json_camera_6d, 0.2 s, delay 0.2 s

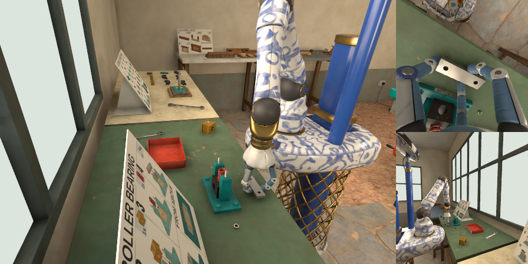R 177 169 758, -1 89 46, 22 45 -87, 49, tips 0 -54 147, 18 10 144, -21 11 144. Base. Camera 508, 2 -89 -46
{"arm": {"position": [0.177, 0.169, 0.758], "rotation": [0.977, -0.089, 0.196, 0.215, 0.447, -0.868], "gripper": 0.049, "thumb": [0.000, -0.054, 0.147], "index": [0.018, 0.010, 0.144], "middle": [-0.021, 0.011, 0.144]}, "base": [0.000, 0.000, 0.000]}

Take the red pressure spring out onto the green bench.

{"arm": {"position": [0.177, 0.173, 0.760], "rotation": [0.977, -0.087, 0.197, 0.215, 0.443, -0.870], "gripper": 0.035, "thumb": [0.000, -0.056, 0.146], "index": [0.008, 0.006, 0.139], "middle": [-0.010, 0.006, 0.139]}, "base": [0.000, 0.000, 0.000]}
